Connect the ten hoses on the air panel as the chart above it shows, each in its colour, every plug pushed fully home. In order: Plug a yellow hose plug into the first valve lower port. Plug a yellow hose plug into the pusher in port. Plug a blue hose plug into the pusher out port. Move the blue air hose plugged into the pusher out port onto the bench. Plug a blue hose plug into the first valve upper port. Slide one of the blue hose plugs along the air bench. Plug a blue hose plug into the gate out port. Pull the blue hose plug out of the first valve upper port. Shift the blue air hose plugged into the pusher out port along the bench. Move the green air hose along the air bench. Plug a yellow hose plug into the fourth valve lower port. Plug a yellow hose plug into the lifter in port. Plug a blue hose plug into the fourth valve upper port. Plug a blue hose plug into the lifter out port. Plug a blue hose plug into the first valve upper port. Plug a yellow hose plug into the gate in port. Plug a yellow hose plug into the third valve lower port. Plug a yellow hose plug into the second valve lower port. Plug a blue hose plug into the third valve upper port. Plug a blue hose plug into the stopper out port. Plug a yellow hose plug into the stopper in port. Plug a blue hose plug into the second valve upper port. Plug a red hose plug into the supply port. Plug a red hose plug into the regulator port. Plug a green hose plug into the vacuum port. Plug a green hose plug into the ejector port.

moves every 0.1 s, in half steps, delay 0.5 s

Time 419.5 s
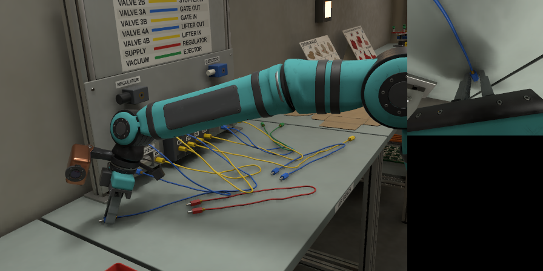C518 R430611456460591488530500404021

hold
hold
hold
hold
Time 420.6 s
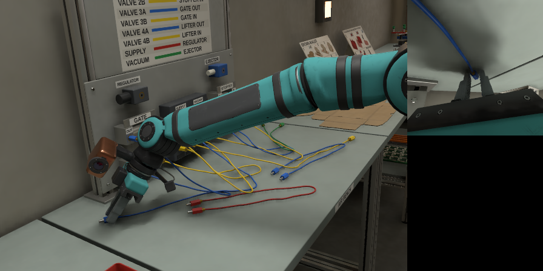C518 R430611457441579483529501404018

R533418484501506490500
R553392474503512484500
R573374465505516479500
R585366461506518477500
R593366462504520474500
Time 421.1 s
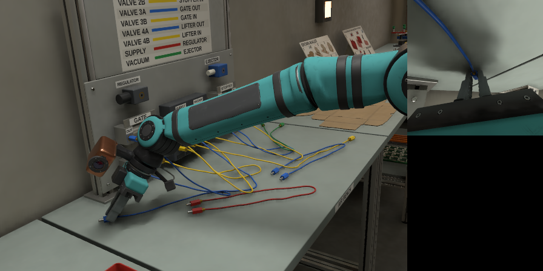C518 R430609456441579483528500404014

R602372471504520476500
R616384488503522478500
R629402512502524482500
R642422537500524487500
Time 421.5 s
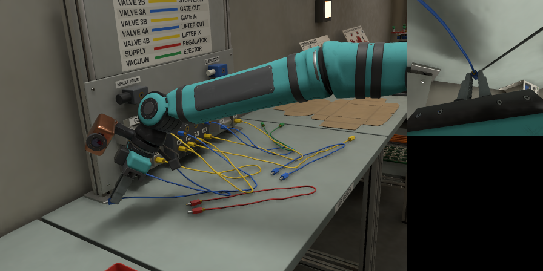C518 R437595453446583487523500403014

R648442556501524492500
R650458569499524496500
R650468574501522496500
R649472577501522498500
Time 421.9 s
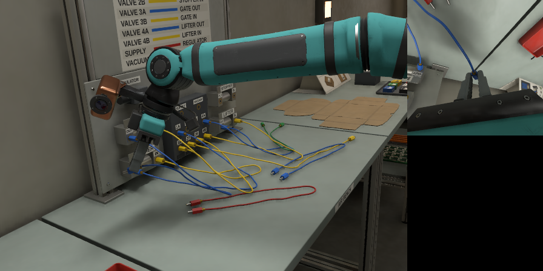C518 R453574448457590495512500401014

R651474578501522498500
R650474580501524498500
R646478587502524501500
R635484600502526501500
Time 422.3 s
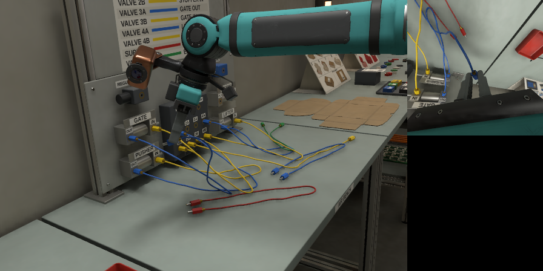C518 R477563456462592500498499400014

R604500619503528505500
R557518637503528509500
R507538648506528513500
R467552649508526515500
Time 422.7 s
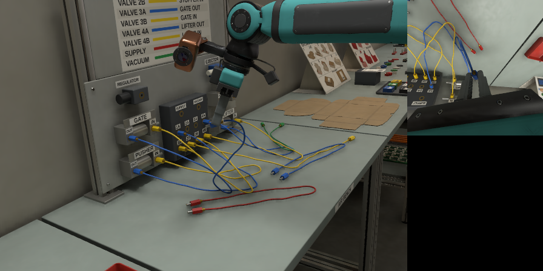C518 R501558469462593505485499401014

R443560645509524516500
R430562639509522516500
R426562638511522516500
R426560640511522516500
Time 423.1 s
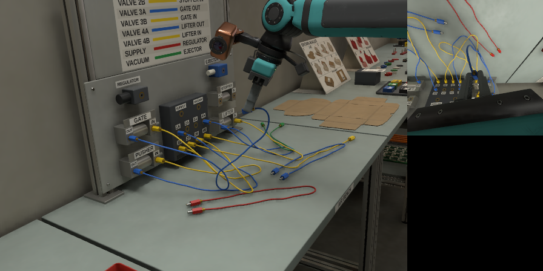C518 R519558490460591512468499405014

R428562634511522516500
R431564625511522516500
R440560598510518514500
R455550565509514511500
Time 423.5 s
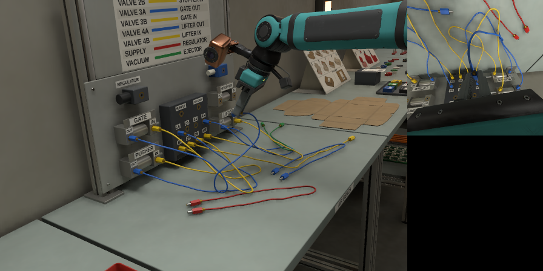C518 R512566511456588520457499410014

R471532535
R487518515
hold
R499500502
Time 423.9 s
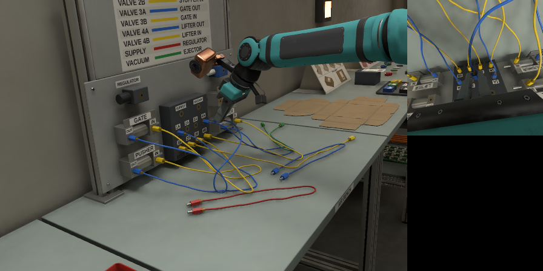C518 R500577533452582530446500416014

hold
hold
R503498499
hold
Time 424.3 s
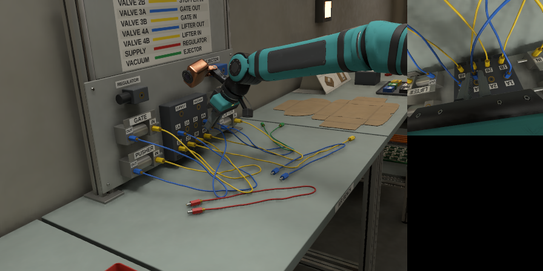C518 R493583542450579536441500419014

hold
R494496511
R484496522
R478496528
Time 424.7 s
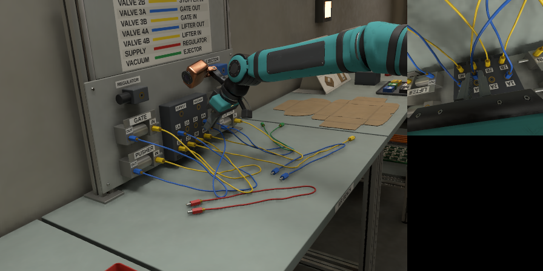C518 R493584542450579536441500419014

R476498528
R478496520
R480496516
R483496513
R483496513
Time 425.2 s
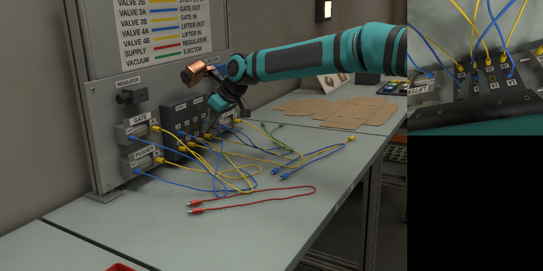C518 R491584544450579536441500419014

R485496512501502503500
R486496510
R489496509
R494496506
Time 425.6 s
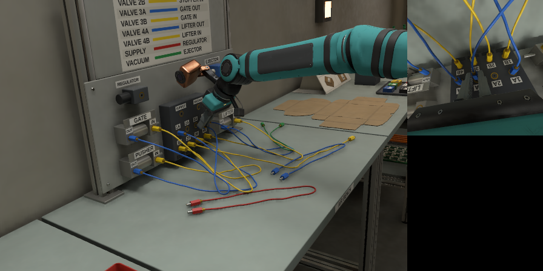C518 R488584548451579536441500419014

R496498505503500503500
R499498502
hold
hold
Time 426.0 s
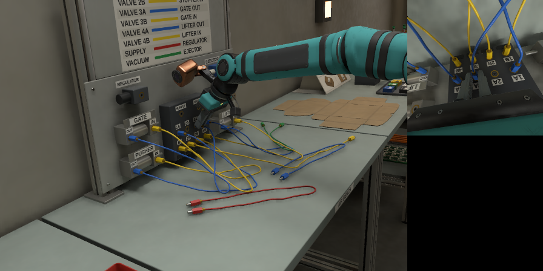C518 R486584549451580536441500420014

R499498502
hold
hold
R499498502501500503515
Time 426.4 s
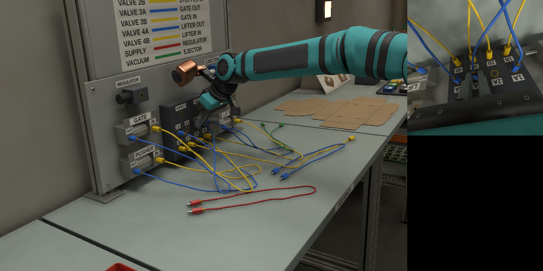C518 R486584549451579536441500419014

R499498502501500503509
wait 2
R508488496
R511480493
R523466482500492500500
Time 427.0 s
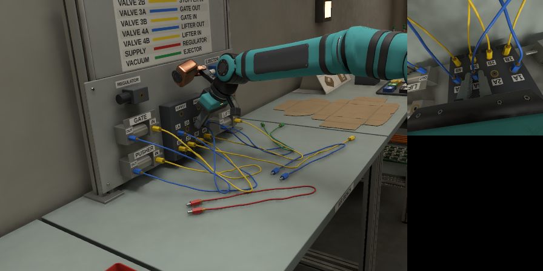C518 R485584549451579536441500420026

R538456468500480500500
R561466449500462500500
R584490431500444500500
R600518415500430500500
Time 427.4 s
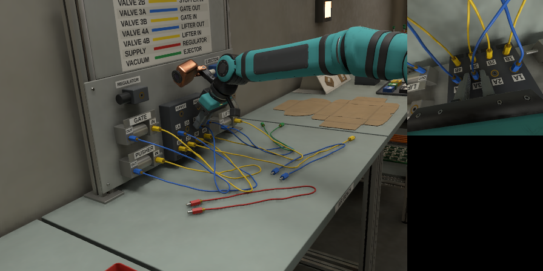C518 R485584549450579536441500420023

R608532410500422500500
R610538406500420500500
R611540407498420499500
R612540405498422499500
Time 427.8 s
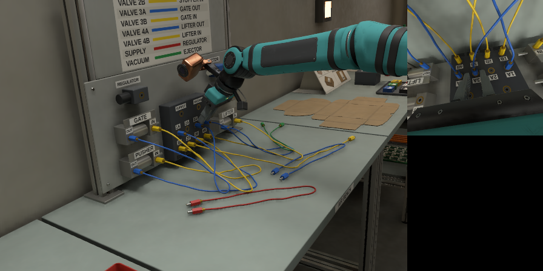C518 R490578545447579532448500414023

R612540405496422499500
R615540403498422499500
R614540405496420499500
R608542410496422499500
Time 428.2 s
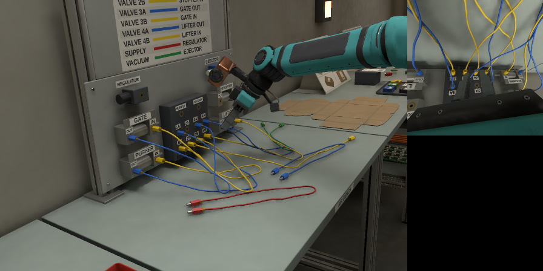C518 R507583531439578509487501401023

R596542420496428499500
R575542439497442497500
R546540463499458497500
R521532482499474497500
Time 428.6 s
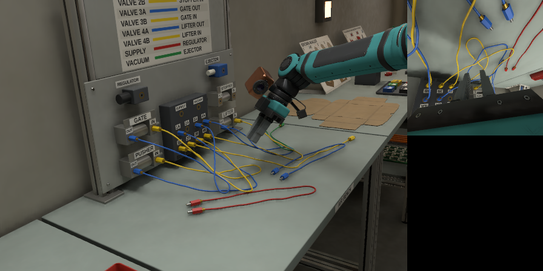C518 R525589516441578482531501405023

hold
R503506497
hold
hold
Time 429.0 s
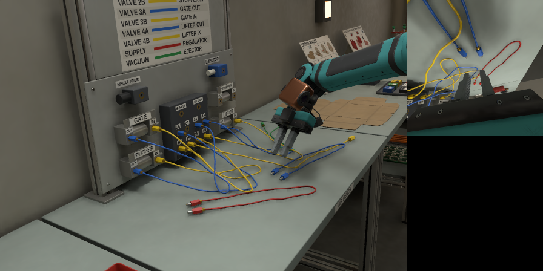C518 R542596503452578459566501425023

hold
hold
hold
hold
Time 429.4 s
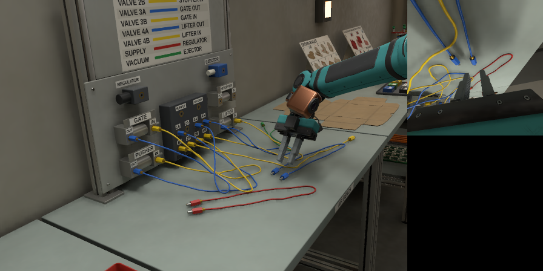C518 R544601501458578454574501433023

hold
R499500497
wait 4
R501508498
R501522498501500498500
R501536498
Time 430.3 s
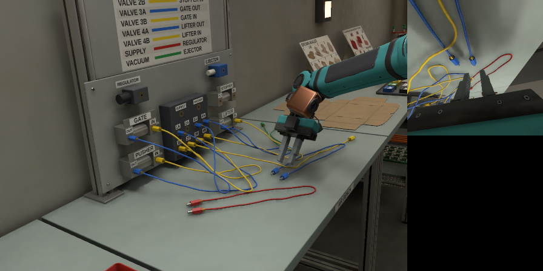C518 R544601501458578454574500433023

R501544498
R501542498
R501532498
R501518498
R501508496502500501477
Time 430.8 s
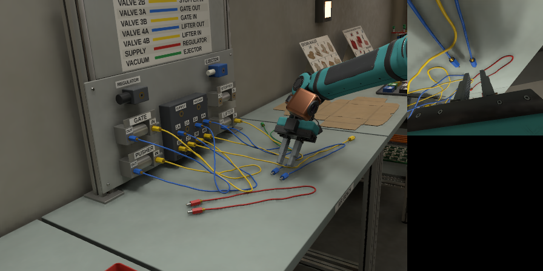C518 R544603500459578454574500433023

hold
R501498498
hold
R500494500
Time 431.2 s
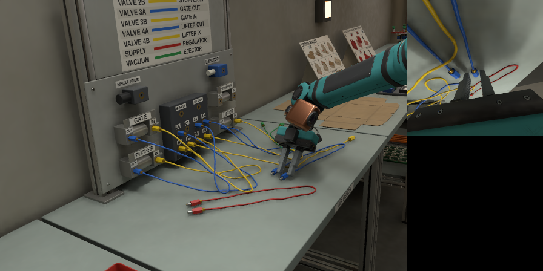C518 R544610500459579454574500433023

R501482498
R501464498500502500500
R500430500500514500500
R497400509500528500500
